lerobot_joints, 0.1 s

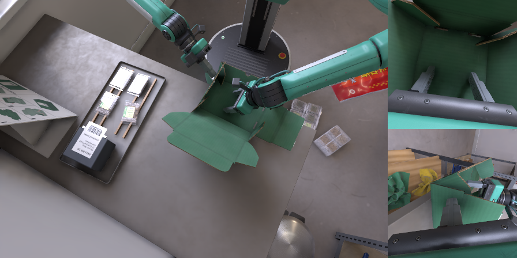R joints 92 49 -104 121 -97 22 -112, 535 -35 838, 26 80 -54, -21 60 77, 0. L joints 110 32 -127 97 -41 41 -61, 594 69 798, -6 -55 -83, -100 10 0, 70. Torso joints 465. Base. Camera 967 139 1588, -26 -19 -95, -41 91 -7
{"right_j1.pos": 91.6, "right_j2.pos": 49.1, "right_j3.pos": -103.8, "right_j4.pos": 120.7, "right_j5.pos": -96.7, "right_j6.pos": 21.6, "right_j7.pos": -111.6, "right_grip.pos": 0, "left_j1.pos": 110.3, "left_j2.pos": 32.0, "left_j3.pos": -127.0, "left_j4.pos": 97.1, "left_j5.pos": -41.4, "left_j6.pos": 41.0, "left_j7.pos": -61.0, "left_grip.pos": 63, "t1.pos": 465.0, "forward.pos": 0.0, "left.pos": 0.0, "turn_left.pos": 0.0}

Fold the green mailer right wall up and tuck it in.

{"right_j1.pos": 86.4, "right_j2.pos": 54.6, "right_j3.pos": -100.9, "right_j4.pos": 123.0, "right_j5.pos": -112.6, "right_j6.pos": 18.3, "right_j7.pos": -107.2, "right_grip.pos": 14, "left_j1.pos": 109.7, "left_j2.pos": 31.7, "left_j3.pos": -127.3, "left_j4.pos": 96.8, "left_j5.pos": -41.6, "left_j6.pos": 41.1, "left_j7.pos": -61.2, "left_grip.pos": 64, "t1.pos": 464.2, "forward.pos": 0.1, "left.pos": 0.0, "turn_left.pos": 0.0}
